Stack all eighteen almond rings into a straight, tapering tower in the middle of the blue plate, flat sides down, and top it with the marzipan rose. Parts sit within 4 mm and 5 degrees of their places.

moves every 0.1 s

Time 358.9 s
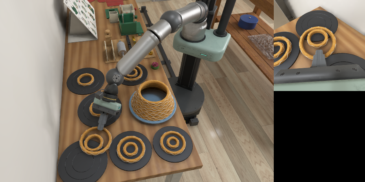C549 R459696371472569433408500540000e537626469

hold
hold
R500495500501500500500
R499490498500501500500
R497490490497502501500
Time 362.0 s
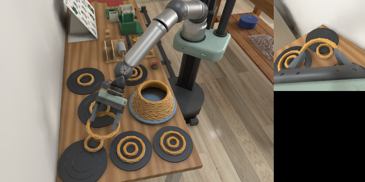C549 R464678365464558427410500544088e543610472

R539481529501497499500e505447536
R538484530500497499500e499455540
R532489525500497500500
R526493519e496478528
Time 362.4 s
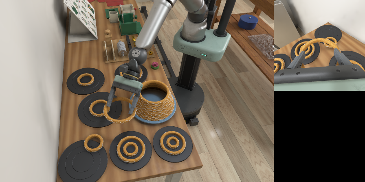C549 R482669378468558425408500540088e542590489

R522496518501498499500e513481512
R526496520e528478504
R533494525500498500500e537475506
R538494530500497500500
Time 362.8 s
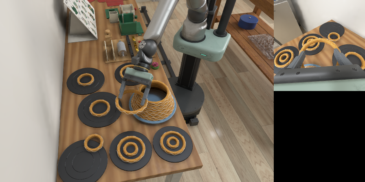C549 R492667386470559425407500538088e553580493

R541496531500497500500
R539499530500497500500
R536502526
R528505521501498500500
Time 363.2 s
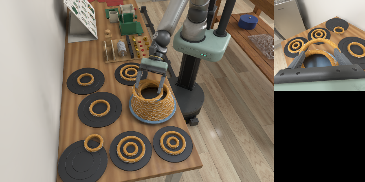C549 R511666401473558423406500533088e568571500

R519508513
R509508507
R504505503
hold
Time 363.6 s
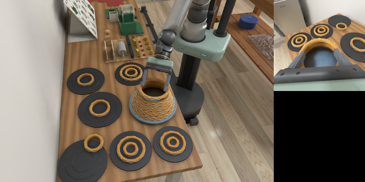C549 R517668405474559423405500532088e571570501

hold
R500505499
R500509499
R500507499499499500500
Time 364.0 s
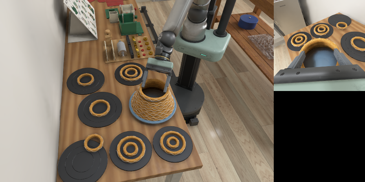C549 R517671405474559424405500532088e571571499

R500503500
R499501501500500500500
R500501500
hold
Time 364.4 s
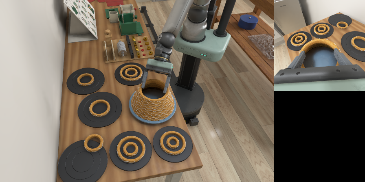C549 R517671405474558423405500531088e571571499

R500500500500500499495
hold
hold
hold
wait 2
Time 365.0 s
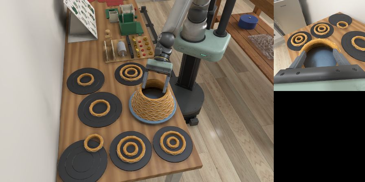C549 R517672405475559423405501531083e570571499

R500494500
R500487500501500500500
R499481504503500499500
R498479508506500498490
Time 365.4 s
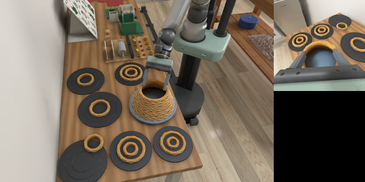C549 R517667406475561424405501531083e570569503

R494484513507500498500
R491492517507500498500
R490497519506500498500
R491499520506500498500
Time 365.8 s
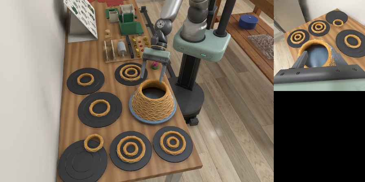C549 R513661413477568431405500532073e565566514

R491503523507500497500
R486510533511500496500
R481517542514500496500
R480522544514500495500
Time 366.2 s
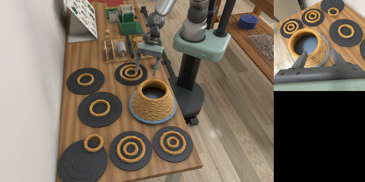C549 R507665427481579442405500532073e568565514

R480526544514500495500
R481528543515500495500
R482530542515500495500e490509483
R482532540514500495500
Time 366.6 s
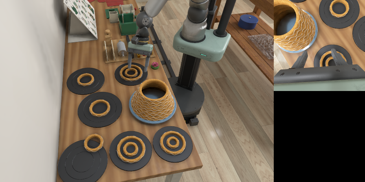C549 R498678446487591461405500532073e564568509

R483532537514500495500
R486530533513500496500
R490527525510500497500
R494521515507500498500
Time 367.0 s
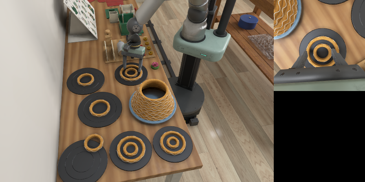C549 R492691460493597479405500532073e557574501

R497515508505500498500
R499508503503500499500
hold
hold
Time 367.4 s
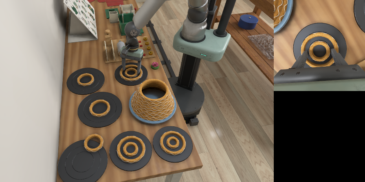C549 R491695462495599484405500531073e555576498

R500501500
R500506500
R500510500
R499508500
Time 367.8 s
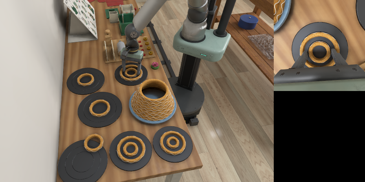C549 R491698462495599484405500531073e554577497

R499504500500500501507
R500501500
R501500500500500500500
hold
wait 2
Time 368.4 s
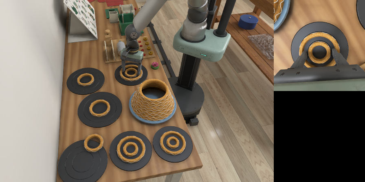C549 R491698462494598483405500532077e554578497

R499494500
R499486500
R501476498500499500500
R503469495500497500500
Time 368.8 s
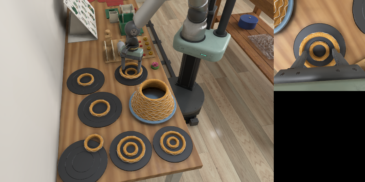C549 R491692462494598483405500531077e557575499

R506462487500496500500
R510458479500496500500
R514460470500495500500
R517466464500495500500
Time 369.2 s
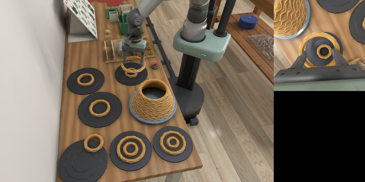C549 R495675453495598483403500524077e565571502

R519474459500495500500
R521479456500495500500
R521485454500495500500
R522490452500495499500
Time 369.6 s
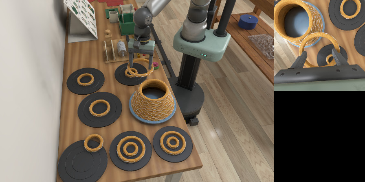C549 R504665434497598483401500517077e570572498

R522494452500495499500
R522498453500495500500
R520502458499495500500
R517506465499496500500
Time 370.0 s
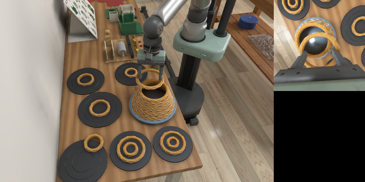C549 R514664414499599483400500509077e571577488

R510509477500497500500
R506510487500498500500
R502506494
hold
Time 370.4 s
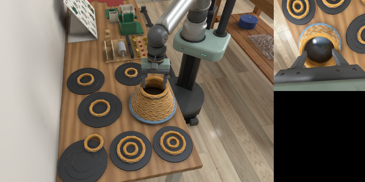C549 R517667407499599483400500506077e572581484

hold
hold
hold
R500505501
R500509501
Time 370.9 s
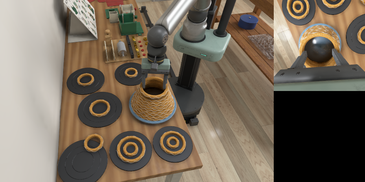C549 R517668407499598483400500506077e571581484

R500508500
hold
R500501500
R500501500500500500495
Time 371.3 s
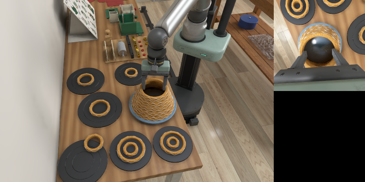C549 R517670407499598483400500506077e571582483

hold
hold
hold
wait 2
R500494500
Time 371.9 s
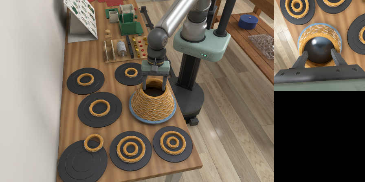C549 R517670407499598483400500506072e571582483

R499487499
R497481492497501500500
R493480482495503501493
R486488469493504501500
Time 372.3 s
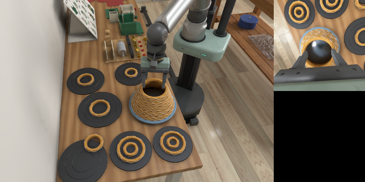C549 R516663403498598479400500508071e571581484

R481500457491504501500
R479510452490505501500
R480515452490505502500
R480519453490505502500
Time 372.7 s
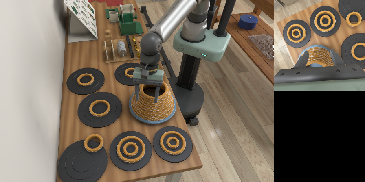C549 R507666383494594466401500516065e564594474

R480521455490505502500
R481524456490505502500
R481527457490505502500
R481530459490505503500
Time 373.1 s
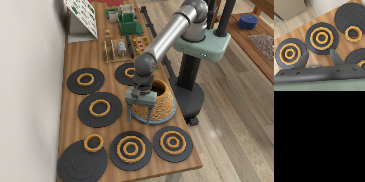C549 R499676363489588454403500523065e556612464

R483531462490505503500
R486531469491505503500
R489529477492504502500
R493523485494503502500
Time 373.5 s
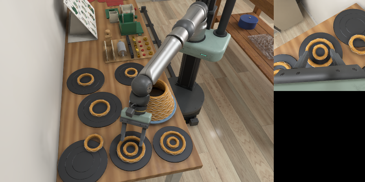C549 R493688351483582445404500529065e550633459

R497516492496502501500
R500508497
hold
hold
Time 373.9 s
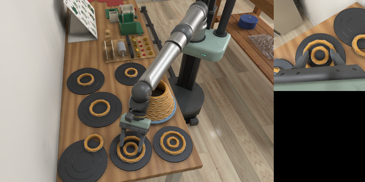C549 R492694348481579442405500532065e550636459

hold
R500506500
R500511501500500501500
R500509501
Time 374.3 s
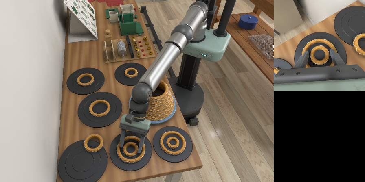C549 R492697348480579442405500531065e550637459

R501502500500500500508
R500501500
hold
hold
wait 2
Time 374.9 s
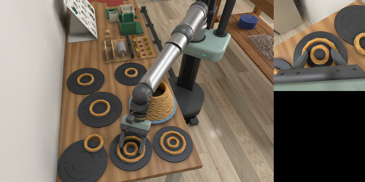C549 R492697348480579441405500531070e550637458

R499494500
R499487501
R500478502
R502472503
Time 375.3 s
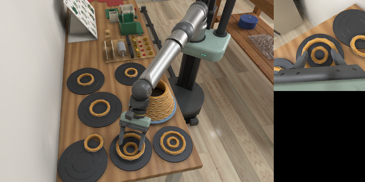C549 R492690349480579442405500531070e551634459

R505464509
R508460517
R511461524
R513467529
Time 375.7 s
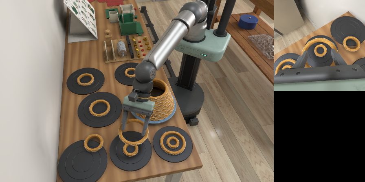C549 R496674357480579441405500531070e556614464

R515472534
R517476537
R518481539
R518485541
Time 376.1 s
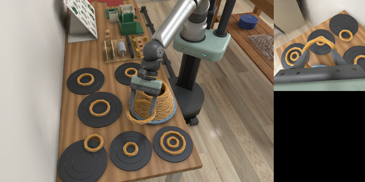C549 R503664374480578441405500531070e565591476

R518488542
R519491542
R519495542
R518499542
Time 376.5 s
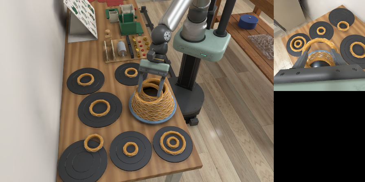C549 R512660393480578441405500531070e570576491

R516503538
R513505531
R509508520
R505509511
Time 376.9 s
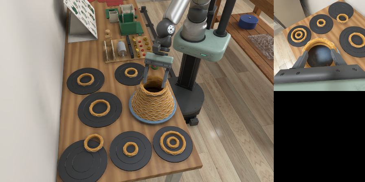C549 R517663405480579441405500531070e573569502

R502506505
hold
hold
hold
R500506500
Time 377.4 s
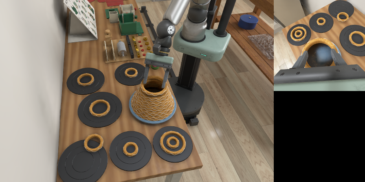C549 R517664405480579442405500532070e572569502

R500510499
R500508499
hold
R500502500
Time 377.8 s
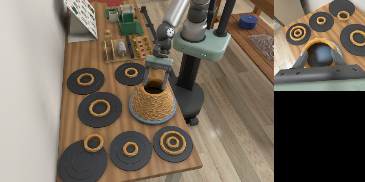C549 R517666405480579441405500532071e571570501

R500502500500500499494
hold
hold
hold
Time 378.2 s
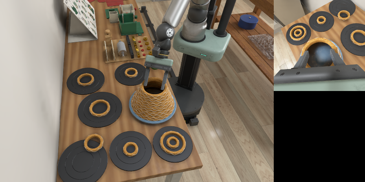C549 R517667405481579441405501532065e570570501

hold
hold
R500494500
R500487499
R504483491502498500500
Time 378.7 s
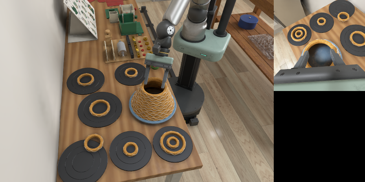C549 R517663405481579442405501531065e572569502

R507484482504497500491
R512491469505495499500
R515499459505494498500
R516507454506493498500
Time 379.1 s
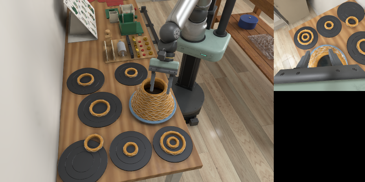C549 R523660390488584447403500523056e575574493

R517511455506493499500
R516516457505493499500
R516521458505493499500
R514526460505494499500
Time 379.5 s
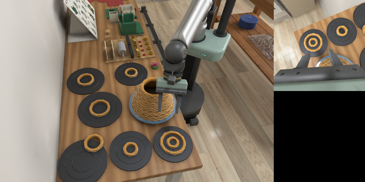C549 R530668370494589454401500513056e575588476

R514530463506494499500
R512535469506493500500
R510539474505493500500
R507538482504494500500
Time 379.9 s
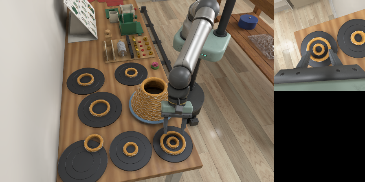C549 R535682359498592461400500504056e573608462

R503535490504495500500
R502526495503496500500
R501517498
R500507500500499500500
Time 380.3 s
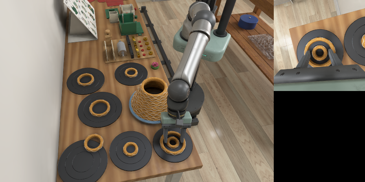C549 R536694356500594465400500498056e570619457

hold
R500501500
hold
R500501500
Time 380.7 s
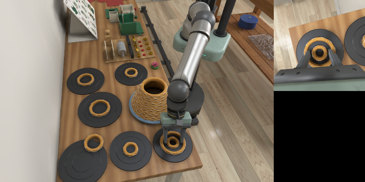C549 R536695356501594465400500497056e570619457

R500506500
R500511500
R500509500
R500503500500500499507
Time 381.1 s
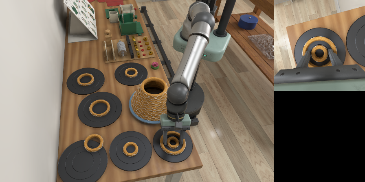C549 R536698356501594466400500498057e570620457

hold
R499500500
hold
hold
hold
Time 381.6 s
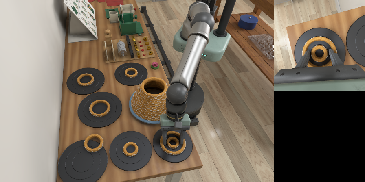C549 R536698356501594466400501497059e570621457

R500493501
R500485501501500501500
R500476501500501501500
R499471502500502500500
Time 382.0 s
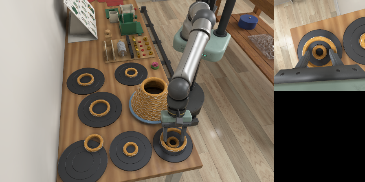C549 R536690356500594466400500499059e570618458

R497461507500503500500
R496454512500503500500
R494453519500503500500
R490458526501503500500
